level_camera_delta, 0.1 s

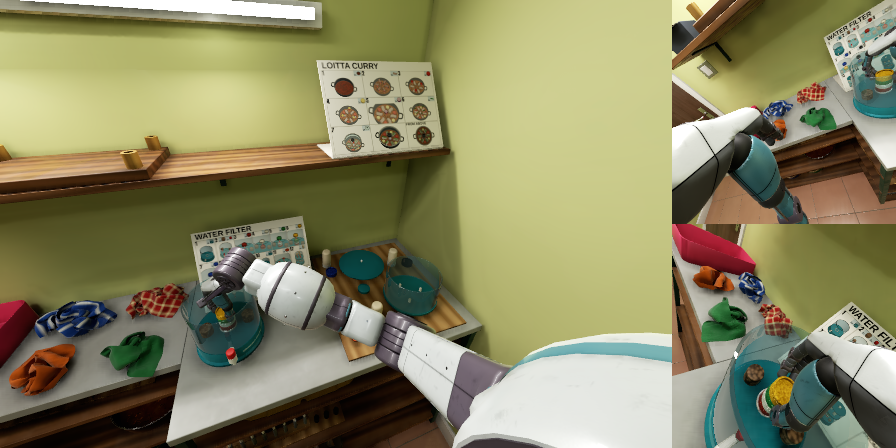R -357 634 522, 0 100 0, -80 0 60, 46, tips 22 23 153, 34 89 155, 9 90 155. L -589 476 132, 0 100 0, 55 0 -84, 119, tips 21 13 152, 30 -130 154, 6 -130 154. Base. Head -33 31. Camera 762, 0 52 86, 100 0 0

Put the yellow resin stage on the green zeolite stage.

R501497500500500500507t500495500i500505500m500506500 L500500500 B500500500
